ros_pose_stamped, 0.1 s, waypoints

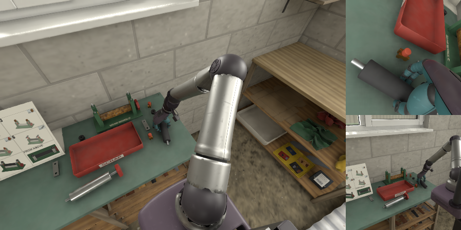R 508 -94 22, -6 -20 -98, 26 94 -21, 34, tips 15 23 124, 23 72 125, 6 73 125, -10 43 56, -22 42 51. Base. Camera 10 116 803, 55 -30 -78, -47 -88 0
pose: {position: {x: 0.5079, y: -0.0944, z: 0.0224}, orientation: {x: -0.131, y: -0.986, z: 0.103, w: 0.015}}
gripper: {position: 0.0345}
thumb: {thumb_x: 0.0147, thumb_y: 0.0229, thumb_z: 0.1239}
index: {index_x: 0.0234, index_y: 0.0723, index_z: 0.1252}
middle: {middle_x: 0.0061, middle_y: 0.0725, middle_z: 0.1250}
ring: {ring_x: -0.0102, ring_y: 0.0427, ring_z: 0.0562}
little: {little_x: -0.0218, little_y: 0.0416, little_z: 0.0509}
base: {forward: 0.0000, left: 0.0000, turn_left: 0.000}

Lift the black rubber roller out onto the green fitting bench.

pose: {position: {x: 0.5083, y: -0.0936, z: 0.0237}, orientation: {x: -0.131, y: -0.986, z: 0.103, w: 0.015}}
gripper: {position: 0.0411}
thumb: {thumb_x: 0.0149, thumb_y: 0.0186, thumb_z: 0.1243}
index: {index_x: 0.0238, index_y: 0.0765, index_z: 0.1254}
middle: {middle_x: 0.0062, middle_y: 0.0767, middle_z: 0.1253}
ring: {ring_x: -0.0097, ring_y: 0.0414, ring_z: 0.0565}
little: {little_x: -0.0211, little_y: 0.0406, little_z: 0.0518}
base: {forward: 0.0001, left: 0.0000, turn_left: 0.001}
